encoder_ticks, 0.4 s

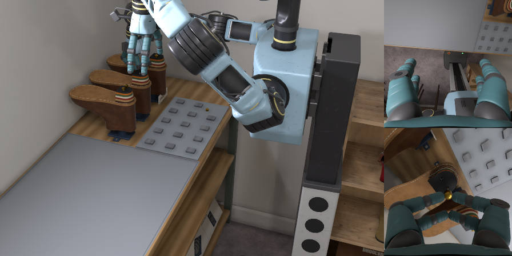R joints 76 34 -61 56 -112 100 52, 606 -303 213, 0 0 -100, -83 56 0, 10, tips 19 -13 109, 19 14 109, -19 8 108, -19 -7 109. L joints 149 33 -116 94 -42 99 -37, 404 139 485, 0 0 -100, 0 -100 0, 112, tips 19 66 131, 19 -66 131, -19 -66 131, -19 66 131. Torso joints 714. Base. Camera -43 1357 1088, 21 -82 -54, -97 -26 2
2912,2434,1351,2690,779,3185,2637,10,19,-13,109,19,14,109,-19,8,108,-19,-7,109,3748,2424,727,3115,1567,3170,1624,112,19,66,131,19,-66,131,-19,-66,131,-19,66,131,714,0,0,2048

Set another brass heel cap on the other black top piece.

2891,2431,1345,2682,774,3157,2634,8,19,-12,109,19,12,109,-19,7,108,-19,-7,108,3748,2425,727,3115,1567,3170,1625,112,19,66,131,19,-66,131,-19,-66,131,-19,66,131,714,0,0,2048
